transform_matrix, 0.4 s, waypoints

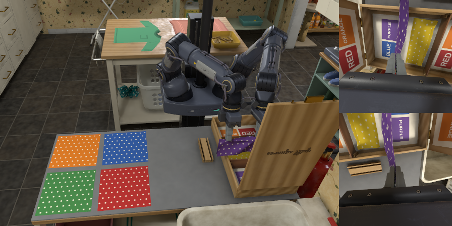R 613 -23 182, 22 0 -98, 98 0 22, 2. L 612 101 181, 22 0 -98, -98 0 -22, 2. Base. Camera 1398 -355 946, -78 10 -62, 11 99 2
right matrix: -0.003 0.976 0.219 0.613 1.000 0.003 0.003 -0.023 0.002 0.219 -0.976 0.182; gripper: 0.002
left matrix: -0.002 -0.976 0.219 0.612 -1.000 0.002 0.000 0.101 0.000 -0.219 -0.976 0.181; gripper: 0.002
base: 0.000 0.000 0.000

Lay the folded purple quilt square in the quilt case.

right matrix: -0.002 0.906 0.424 0.708 1.000 0.002 0.000 0.046 -0.001 0.424 -0.906 0.167; gripper: 0.000
left matrix: -0.002 -0.906 0.423 0.708 -1.000 0.001 -0.003 0.170 0.002 -0.423 -0.906 0.167; gripper: 0.000
